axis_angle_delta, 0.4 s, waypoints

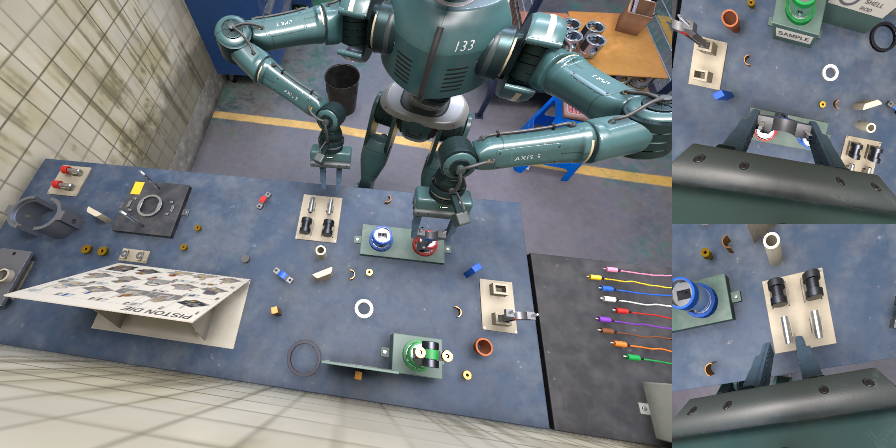R 390 -167 924, 40 11 -91, 28 -96 1, 32. L 491 135 1039, 33 10 -94, 25 -97 -1, 66. Base. Camera 814 56 1697, -37 -19 -91, -38 92 -4

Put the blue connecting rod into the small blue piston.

right position: -0.2 -0.8 -1.9; rotation: -0.78 0.62 0.00 0.2
left position: -2.0 -10.7 -3.1; rotation: 0.05 -0.70 -0.71 0.7; gripper: 5.4
